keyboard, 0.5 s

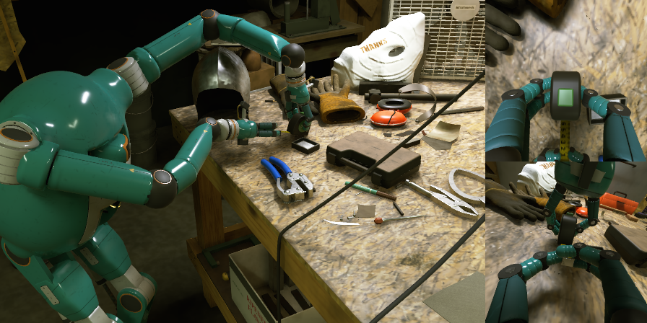R 72 658 1396, 84 25 48, 54 -28 -79, 0, tips 0 -13 132, 12 -5 126, -12 13 134. L 158 671 1448, 13 99 10, 51 2 -86, 27, tips 0 22 145, 12 -23 146, -12 -22 146. Camera 711, -2 48 88, 100 4 0

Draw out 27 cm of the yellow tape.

R> a36 r13 s21 L> x15
